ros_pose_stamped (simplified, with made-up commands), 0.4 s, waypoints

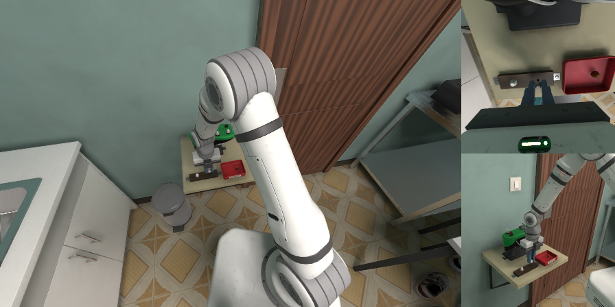R 426 327 48, 0 0 -100, 36 -93 0, 13. Camera -2 162 749, 60 9 -79, 15 -99 0
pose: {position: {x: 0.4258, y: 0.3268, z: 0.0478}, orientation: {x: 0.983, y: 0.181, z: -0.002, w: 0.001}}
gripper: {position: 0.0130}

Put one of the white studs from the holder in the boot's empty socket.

pose: {position: {x: 0.4463, y: 0.3079, z: 0.1160}, orientation: {x: 0.928, y: 0.372, z: -0.001, w: 0.000}}
gripper: {position: 0.0070}
